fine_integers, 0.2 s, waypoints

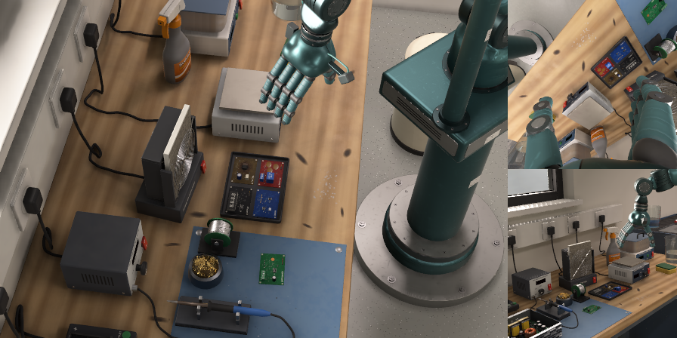R 39 568 225, 1 11 -99, -5 99 11, 126, tips 0 -76 145, 35 74 147, 12 74 147, -12 74 147, -35 74 147. Camera -791 1346 1493, 47 -37 -80, -61 -80 1
3930,56807,22453,-739,31197,1767,12610,0,-7575,14459,3455,7365,14673,1151,7365,14673,-1152,7365,14673,-3455,7365,14673

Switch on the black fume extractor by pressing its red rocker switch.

5501,63949,17324,-2658,29605,6197,12610,0,-7570,14461,3454,7360,14675,1152,7360,14675,-1152,7360,14675,-3455,7360,14675
